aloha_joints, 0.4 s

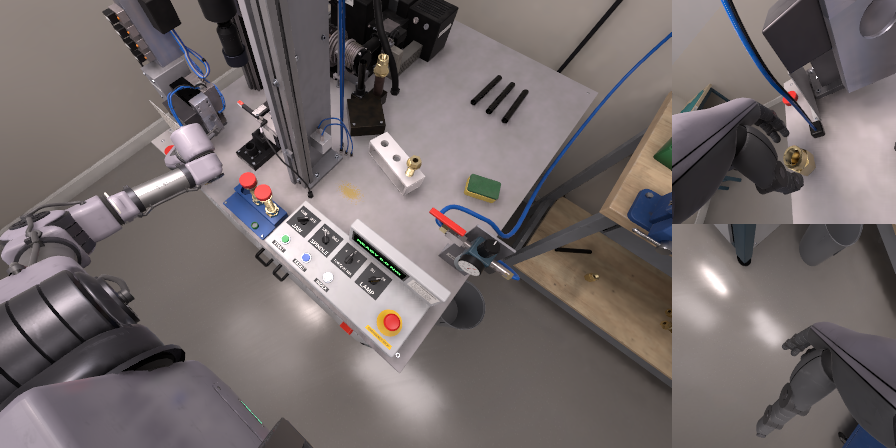R joints -29 11 63 0 -40 0, 7 -414 589, -67 -19 -71, 73 -5 -68, 96, tips 15 -12 123, 26 106 124, 5 106 125, -16 106 122, -40 102 103. L joints -20 56 96 21 -89 116, 295 663 913, 0 0 -100, 27 -96 0, 56, tips 15 -10 125, 24 -81 125, 5 -82 125, -11 -40 66, -27 -38 59. Torso joints 547. Base. Head 40 68. Camera 204 36 1635, 29 24 -93, 64 -77 0
[-0.348, 0.984, 1.671, 0.363, -1.546, 2.025, 0.58, 0.015, -0.010, 0.125, 0.024, -0.081, 0.125, 0.005, -0.082, 0.125, -0.011, -0.040, 0.066, -0.027, -0.038, 0.059, -0.500, 0.199, 1.103, -0.007, -0.707, 0.006, 1.00, 0.015, -0.012, 0.123, 0.026, 0.106, 0.124, 0.005, 0.106, 0.125, -0.016, 0.106, 0.122, -0.040, 0.102, 0.103, 0.547, 0.000, 0.000, 0.000, 0.693, 1.190]

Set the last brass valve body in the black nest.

[-0.319, 0.911, 1.612, 0.279, -1.493, 1.962, 0.46, 0.015, -0.017, 0.125, 0.023, -0.074, 0.125, 0.005, -0.075, 0.125, -0.011, -0.040, 0.066, -0.027, -0.038, 0.059, -0.500, 0.197, 1.103, -0.008, -0.707, 0.007, 1.00, 0.015, -0.012, 0.123, 0.026, 0.105, 0.124, 0.005, 0.106, 0.125, -0.016, 0.106, 0.122, -0.040, 0.102, 0.103, 0.547, 0.000, 0.000, 0.000, 0.690, 1.189]
